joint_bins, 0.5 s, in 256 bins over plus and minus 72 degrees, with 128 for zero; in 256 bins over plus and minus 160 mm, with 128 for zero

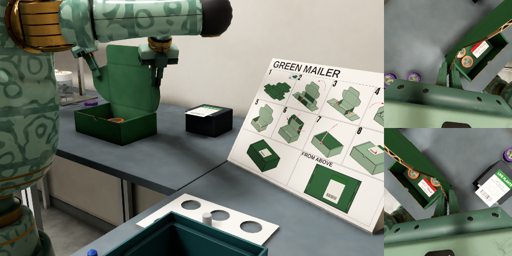R joints 101 50 -95 116 109 -75 32, 473 -139 181, 22 35 -91, 83 -56 -2, 7. L joints 80 47 -69 112 111 -93 30, 485 142 179, 19 -36 -91, -86 -51 2, 7. Torso joints 341. Base. Camera -390 -905 392, 77 56 -30, 59 -81 -1

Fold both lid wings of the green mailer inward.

142 108 113 142 109 109 241 21 145 115 106 145 109 111 236 22 128 128 128 128
